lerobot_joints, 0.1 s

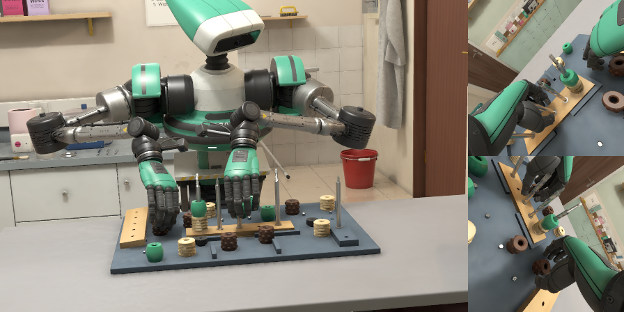R joints 75 61 -69 121 51 -67 28, 523 -175 45, 10 -18 -98, 87 50 0, 47, tips 15 16 124, 21 77 125, 4 78 126, -12 78 122, -28 80 109. L joints 82 27 -71 102 44 -82 54, 560 -2 69, 0 2 -100, -97 26 0, 22, tips 15 -28 125, 21 -65 125, 3 -66 125, -13 -65 121, -28 -65 109. Torso joints 187. Base. Camera 1999 -119 490, -98 8 -20, 9 99 -5
{"right_j1.pos": 75.3, "right_j2.pos": 61.2, "right_j3.pos": -68.6, "right_j4.pos": 121.3, "right_j5.pos": 51.0, "right_j6.pos": -67.4, "right_j7.pos": 28.0, "right_grip.pos": 49, "right_thumb_x.pos": 15.4, "right_thumb_y.pos": 15.8, "right_thumb_z.pos": 124.4, "right_index_x.pos": 20.6, "right_index_y.pos": 77.4, "right_index_z.pos": 125.3, "right_middle_x.pos": 3.8, "right_middle_y.pos": 77.6, "right_middle_z.pos": 125.7, "right_ring_x.pos": -12.3, "right_ring_y.pos": 77.7, "right_ring_z.pos": 121.8, "right_little_x.pos": -27.9, "right_little_y.pos": 80.1, "right_little_z.pos": 109.3, "left_j1.pos": 82.2, "left_j2.pos": 26.8, "left_j3.pos": -71.0, "left_j4.pos": 101.8, "left_j5.pos": 44.3, "left_j6.pos": -82.1, "left_j7.pos": 53.8, "left_grip.pos": 23, "left_thumb_x.pos": 15.3, "left_thumb_y.pos": -28.3, "left_thumb_z.pos": 124.5, "left_index_x.pos": 20.8, "left_index_y.pos": -65.1, "left_index_z.pos": 124.9, "left_middle_x.pos": 3.3, "left_middle_y.pos": -65.8, "left_middle_z.pos": 124.9, "left_ring_x.pos": -12.6, "left_ring_y.pos": -64.5, "left_ring_z.pos": 121.1, "left_little_x.pos": -27.9, "left_little_y.pos": -64.7, "left_little_z.pos": 108.7, "t1.pos": 187.3, "forward.pos": 0.0, "left.pos": 0.0, "turn_left.pos": 0.0}

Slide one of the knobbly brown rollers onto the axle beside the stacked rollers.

{"right_j1.pos": 75.2, "right_j2.pos": 61.1, "right_j3.pos": -68.6, "right_j4.pos": 121.3, "right_j5.pos": 51.0, "right_j6.pos": -67.3, "right_j7.pos": 28.0, "right_grip.pos": 49, "right_thumb_x.pos": 15.5, "right_thumb_y.pos": 15.8, "right_thumb_z.pos": 124.4, "right_index_x.pos": 20.6, "right_index_y.pos": 77.6, "right_index_z.pos": 125.3, "right_middle_x.pos": 3.8, "right_middle_y.pos": 78.0, "right_middle_z.pos": 125.6, "right_ring_x.pos": -12.3, "right_ring_y.pos": 77.8, "right_ring_z.pos": 121.8, "right_little_x.pos": -27.9, "right_little_y.pos": 80.3, "right_little_z.pos": 109.3, "left_j1.pos": 82.1, "left_j2.pos": 26.8, "left_j3.pos": -71.1, "left_j4.pos": 101.8, "left_j5.pos": 44.3, "left_j6.pos": -82.1, "left_j7.pos": 53.8, "left_grip.pos": 23, "left_thumb_x.pos": 15.3, "left_thumb_y.pos": -28.2, "left_thumb_z.pos": 124.4, "left_index_x.pos": 20.8, "left_index_y.pos": -66.3, "left_index_z.pos": 124.9, "left_middle_x.pos": 4.4, "left_middle_y.pos": -65.1, "left_middle_z.pos": 125.9, "left_ring_x.pos": -12.6, "left_ring_y.pos": -65.7, "left_ring_z.pos": 121.1, "left_little_x.pos": -27.2, "left_little_y.pos": -67.4, "left_little_z.pos": 108.7, "t1.pos": 187.4, "forward.pos": 0.1, "left.pos": 0.0, "turn_left.pos": 0.0}
